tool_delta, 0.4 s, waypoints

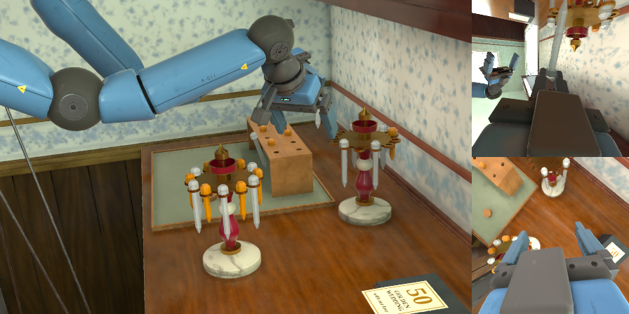R 105 336 998, 28 84 47, 86 0 -51, 94. L 155 314 1246, 52 30 -80, 85 -12 51, 20. Base. Camera 637, -3 36 93, 100 8 0

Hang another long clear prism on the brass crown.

R500500500 L489524525488487484487 B500500500
